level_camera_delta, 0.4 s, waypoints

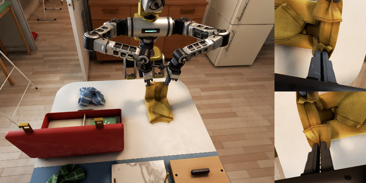R 92 713 829, 18 98 11, 12 9 -99, 4. L 201 714 841, -19 98 8, -8 -9 99, 2. Base. Camera 841, 2 68 73, 100 -3 0

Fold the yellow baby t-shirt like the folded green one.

R500500498500500500498 L500499499500500500499 B500500500
